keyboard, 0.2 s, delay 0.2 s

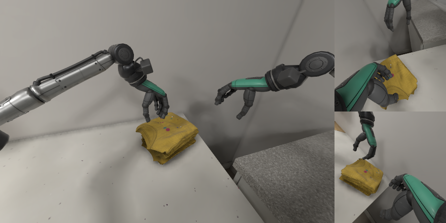R 216 225 380, -18 98 12, -61 -21 76, 70, tips 15 4 125, 21 89 125, 4 89 125, -13 89 122, -27 90 109. L -40 257 372, -4 98 -21, -77 -17 -62, 46, tips 15 -16 124, 21 -77 125, 4 -78 125, -13 -78 121, -28 -80 109. Base. Head -2 22. Camera 1270, 0 53 85, 100 -1 0

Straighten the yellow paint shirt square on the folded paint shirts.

R> x1 L> d7 r1 s8 e7 l1
